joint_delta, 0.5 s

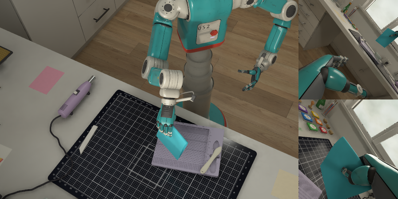R joints 60 27 -12 86 9 -91 28, 483 -262 968, 21 -7 -98, 87 -45 21, 0, tips 13 32 79, 13 40 84, 3 34 81, -9 31 80, -19 32 72. L joints 0 62 -58 94 21 42 118, 210 116 759, -1 -100 7, -93 4 35, 63, tips 10 8 81, 14 -69 82, 3 -70 83, -8 -70 80, -19 -69 68. Torso joints 307. Camera 996 -375 1870, -58 7 -81, 23 97 -8

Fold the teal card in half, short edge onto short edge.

R490487514495485507489500t501518489i500482492m500496498r500500500l500500500 L509492487486502505498500 T507
